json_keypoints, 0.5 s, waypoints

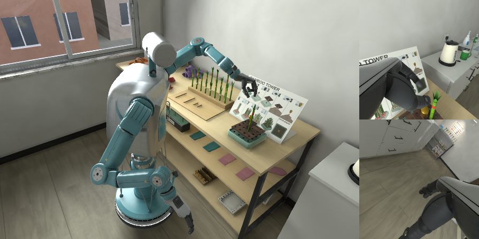R 324 -502 -2, -1 -1 -100, 82 -58 0, 96, tips 15 -12 123, 21 106 124, 4 106 125. L 626 122 290, 29 -62 -73, -91 -41 -1, 13, tips 15 -27 125, 16 -66 125, 7 -44 74. Base. Camera 372 -1024 879, -10 81 -57, 99 14 2
{"right": {"points": [324.4, -501.2, 117.9, 276.3, -468.5, -2.0, 370.9, -535.6, -2.2], "thumb": [15.0, -12.1, 123.1], "index": [21.2, 105.7, 124.2], "middle": [4.0, 106.3, 125.3]}, "left": {"points": [591.6, 196.0, 377.5, 611.3, 114.9, 289.7, 641.1, 128.5, 290.0], "thumb": [15.1, -27.2, 124.5], "index": [15.7, -66.4, 125.1], "middle": [6.7, -43.5, 73.9]}, "base": [0.0, 0.0, 0.000]}

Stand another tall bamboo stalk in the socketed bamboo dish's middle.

{"right": {"points": [323.9, -501.1, 178.1, 276.1, -468.3, 58.1, 370.7, -535.5, 58.2], "thumb": [15.0, -12.0, 123.1], "index": [21.2, 105.6, 124.3]}, "left": {"points": [593.4, 201.2, 439.8, 613.8, 120.3, 352.0, 643.6, 134.2, 352.2], "thumb": [14.9, -27.5, 124.5], "index": [15.6, -66.3, 125.0], "middle": [6.7, -43.6, 74.1]}}
